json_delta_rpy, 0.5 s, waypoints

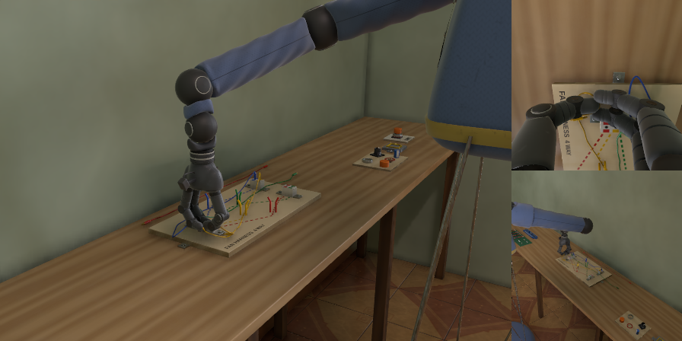R 717 59 50, 0 0 -100, 100 -7 0, 0, tips 0 -8 158, 15 5 160, -15 4 159. Base. Camera -66 1033 604, 52 -80 -31, -84 -54 0

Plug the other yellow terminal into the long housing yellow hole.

{"arm": {"position": {"x": -25.6, "y": 10.0, "z": 20.8}, "rotation": {"roll": 0.2, "pitch": 0.1, "yaw": 18.1}, "thumb": {"thumb_x": 0.0, "thumb_y": 7.3, "thumb_z": -4.5}, "index": {"index_x": 0.0, "index_y": -6.6, "index_z": -3.7}, "middle": {"middle_x": 0.0, "middle_y": -5.6, "middle_z": -3.1}}, "base": {"forward": 0.0, "left": 0.1, "turn_left": 0.0}}
